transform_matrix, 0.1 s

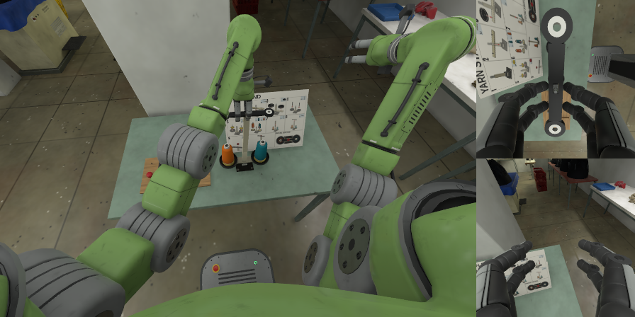R 622 -470 530, 83 -18 -53, -21 -98 0, 71, tips 19 -43 146, 18 44 146, -18 44 147, -18 -44 147. L 582 -84 367, 0 -1 -100, -100 4 0, 22, tips 18 19 146, 18 -19 147, -18 -19 147, -18 19 146. Base. Camera 103 -11 836, 53 -6 -85, -12 -99 0
right matrix: 0.515 -0.211 0.831 0.622 -0.107 -0.977 -0.182 -0.470 0.850 0.005 -0.526 0.530; gripper: 0.071; thumb: 0.019 -0.043 0.146; index: 0.018 0.044 0.146; middle: -0.018 0.044 0.147; ring: -0.018 -0.044 0.147
left matrix: -0.041 -0.999 0.003 0.582 -0.999 0.041 -0.008 -0.084 0.008 -0.003 -1.000 0.367; gripper: 0.022; thumb: 0.018 0.019 0.146; index: 0.018 -0.019 0.147; middle: -0.018 -0.019 0.147; ring: -0.018 0.019 0.146
base: 0.000 0.000 0.000

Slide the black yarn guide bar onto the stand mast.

right matrix: 0.515 -0.211 0.830 0.622 -0.106 -0.977 -0.183 -0.470 0.850 0.006 -0.526 0.530
left matrix: -0.041 -0.999 0.003 0.582 -0.999 0.041 -0.008 -0.083 0.008 -0.004 -1.000 0.384; gripper: 0.043; thumb: 0.018 0.030 0.146; index: 0.018 -0.030 0.147; middle: -0.018 -0.030 0.147; ring: -0.018 0.030 0.146
